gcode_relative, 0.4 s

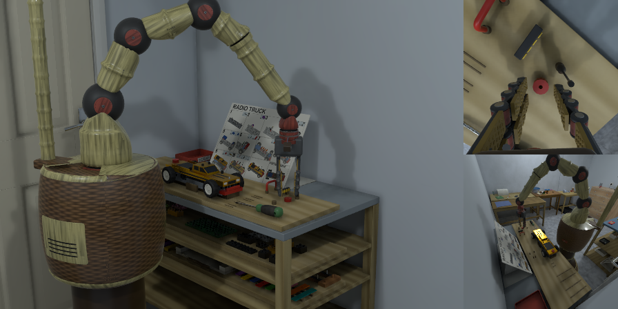R 401 -467 64, -1 1 -100, 38 -93 -1, 38. Camera -1469 -1260 697, 85 46 -25, 47 -88 -1

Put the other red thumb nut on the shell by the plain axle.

G91 G1 X0.9 Y-0.5 Z-20.0 A-0.3 B-0.1 C7.7 S38.1
